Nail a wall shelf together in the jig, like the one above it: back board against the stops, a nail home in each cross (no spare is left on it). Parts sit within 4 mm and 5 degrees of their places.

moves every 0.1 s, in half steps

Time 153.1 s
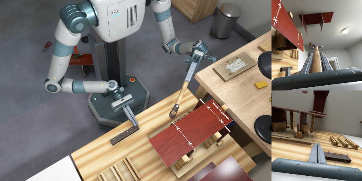C558 R509783367553519417416498446002e389767426 L567714392458492410506400506032e568775513

R510402498 L552422479466488515500e475504450
R527390495 L544434483472490513500e479502456
R544386492499500497500 L529452490480494510500e484500468
R558388490 L515472496487496505500e490500480
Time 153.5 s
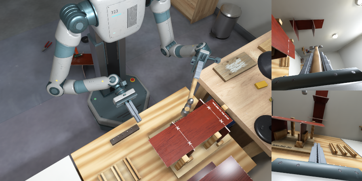C558 R514765365553519417416498446002e393767421 L574705389464477410512403520032e565775506

R565390489 Le493500488
R569390486501500498500 L501492503
R570390487 L498492504495500502500
R575396483
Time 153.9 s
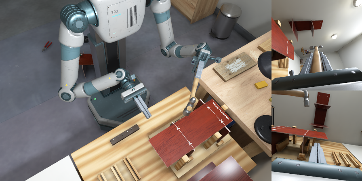C558 R526747363553519417416499446002e410770413 L575704389465476410512403521032e565775505

R581408475
R592436462 L497496501495502502500
R598466449501498498500
R594496443
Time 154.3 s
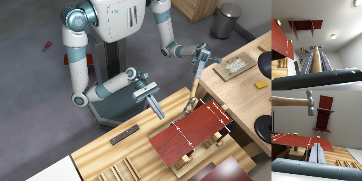C558 R541737356554519418416500445002e431769405 L575704389464476410512403521032e565775505

R581510442 L496494503495500502500
R558516453
R534516465
R515512483
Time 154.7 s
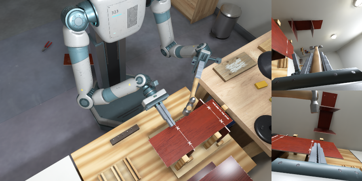C558 R551740348554519418416500445002e439766401 L575704389464475410512403522032e565775505

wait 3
R497498501
hold
L497492501
R497498501
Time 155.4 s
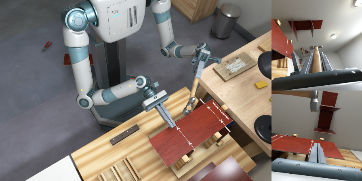C558 R552741347554519418417500445002e439766400 L575704389464475410512403522032e565775505

L496490503
R497498501 L496492503
hold
hold
R505498503
